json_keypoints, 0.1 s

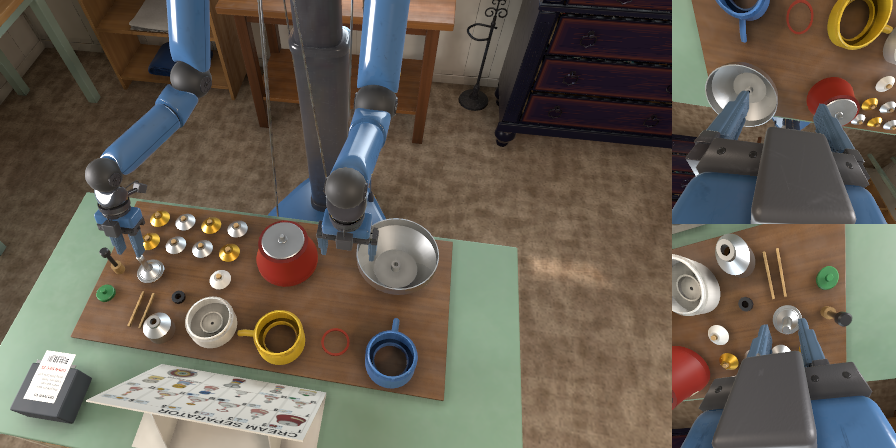R 561 -361 165, 29 0 -96, -1 -100 0, 40. L 545 191 278, 0 0 -100, 0 -100 0, 94. Base. Camera 1066 293 1197, -53 -13 -84, -17 98 -4
{"right": {"points": [525.4, -361.4, 279.4, 560.9, -331.3, 164.8, 560.4, -391.2, 164.6]}, "left": {"points": [545.1, 191.0, 397.9, 544.8, 134.1, 277.8, 544.8, 248.1, 278.0]}, "base": [0.0, 0.0, 0.000]}

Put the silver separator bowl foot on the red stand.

{"right": {"points": [523.1, -360.1, 276.8, 558.8, -330.1, 162.3, 558.4, -390.0, 162.1]}, "left": {"points": [543.1, 192.0, 398.6, 543.0, 135.0, 278.6, 543.0, 249.0, 278.6]}, "base": [-0.4, 0.3, 0.000]}
